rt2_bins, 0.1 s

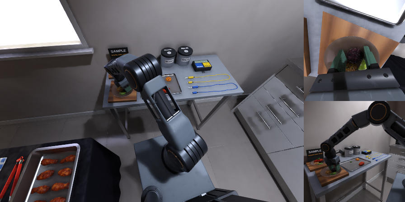R 563 166 41, 3 -23 -97, -95 -31 4, 49. Base. Camera 8 146 645, 54 -16 -83, -28 -96 0

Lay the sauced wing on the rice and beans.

0 128 128 130 128 128 128 123 128 128 128
